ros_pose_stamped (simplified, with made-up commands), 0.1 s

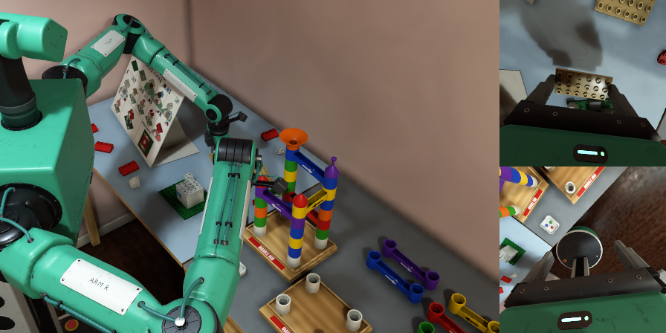R 484 -129 368, 0 0 -100, 0 -100 0, 110. L 466 464 74, 0 0 -100, 32 -95 0, 95. Base. Camera 436 -921 1234, 7 75 -65, 100 -8 2
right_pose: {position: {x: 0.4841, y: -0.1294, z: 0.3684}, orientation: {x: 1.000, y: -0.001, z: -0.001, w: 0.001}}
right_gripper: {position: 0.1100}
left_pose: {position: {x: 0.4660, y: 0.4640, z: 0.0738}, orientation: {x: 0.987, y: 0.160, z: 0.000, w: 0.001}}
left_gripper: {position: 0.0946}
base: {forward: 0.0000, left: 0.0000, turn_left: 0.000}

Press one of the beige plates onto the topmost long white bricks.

right_pose: {position: {x: 0.4843, y: -0.1293, z: 0.3683}, orientation: {x: 1.000, y: 0.000, z: -0.002, w: 0.000}}
left_pose: {position: {x: 0.4477, y: 0.4330, z: 0.0906}, orientation: {x: 1.000, y: 0.017, z: -0.001, w: 0.002}}
left_gripper: {position: 0.0840}
base: {forward: 0.0000, left: -0.0001, turn_left: 0.000}
